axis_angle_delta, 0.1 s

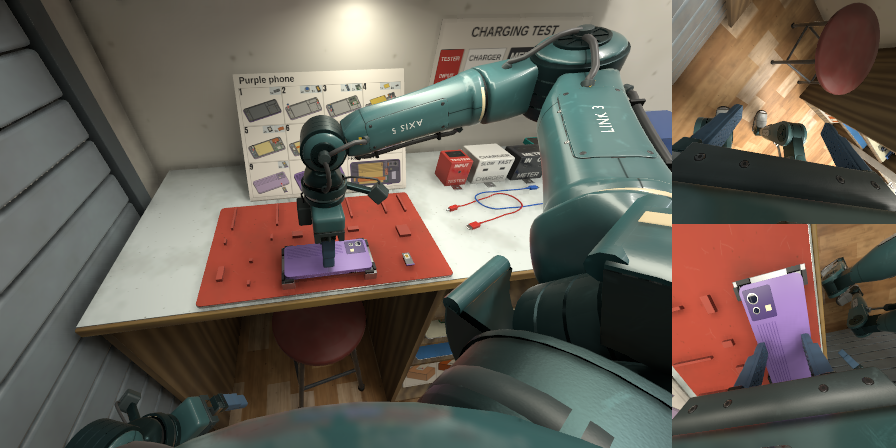R 386 -244 916, 0 0 -100, -88 47 0, 48. L 325 54 688, 10 -38 -92, 4 -92 38, 110. Base. Head -37 42. Camera 97 -50 1289, 60 -45 -67, -60 -80 0

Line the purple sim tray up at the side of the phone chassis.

right position: -0.7 -1.0 1.3; rotation: 0.06 -0.04 1.00 7.0
left position: 0.0 0.0 0.0
base: 0.0 0.0 0.0
head: 0.1 0.0
